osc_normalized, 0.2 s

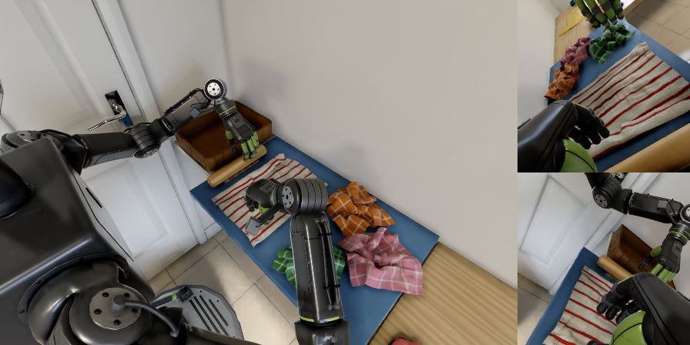R 384 -108 127, 1 12 -99, 7 99 12, 34, tips 15 22 125, 21 71 125, 4 72 125, -13 72 122, -28 74 109. L 519 143 88, 0 1 -100, -6 100 1, 45, tips 15 -17 124, 21 -77 125, 4 -77 126, -13 -77 122, -27 -79 110. Base. Camera 150 -405 669, 44 54 -72, 75 -66 -4

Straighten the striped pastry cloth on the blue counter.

[-0.005, 0.007, -0.042, -0.028, 0.001, 0.010, 0.29, 0.000, 0.000, 0.000, 0.000, 0.000, 0.000, 0.000, 0.000, 0.000, 0.000, 0.000, 0.000, 0.000, 0.000, 0.000, 0.093, -0.148, 0.009, -0.003, -0.002, 0.150, 0.15, 0.000, 0.007, 0.001, 0.000, -0.013, 0.000, 0.000, -0.017, 0.000, 0.000, 0.000, 0.000, 0.000, 0.000, 0.000, 0.000, 0.000, 0.000]
